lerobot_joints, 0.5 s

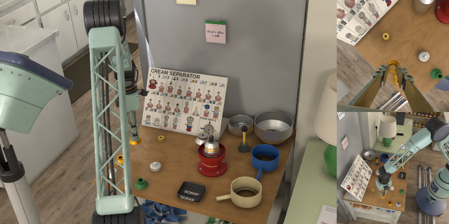R joints 1 39 103 0 37 78, 804 -10 846, 1 0 -100, -98 -19 -1, 28. Torso joints 24. Base. Camera -825 -172 1992, 84 0 -54, -6 -100 -8
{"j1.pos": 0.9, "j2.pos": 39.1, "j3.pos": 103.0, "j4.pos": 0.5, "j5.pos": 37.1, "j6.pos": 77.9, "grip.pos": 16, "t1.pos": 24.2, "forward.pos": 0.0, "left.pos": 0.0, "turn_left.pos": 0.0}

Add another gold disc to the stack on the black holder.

{"j1.pos": 9.2, "j2.pos": 31.1, "j3.pos": 105.4, "j4.pos": 0.3, "j5.pos": 43.5, "j6.pos": 69.9, "grip.pos": 13, "t1.pos": 24.1, "forward.pos": 0.0, "left.pos": 0.1, "turn_left.pos": 0.0}
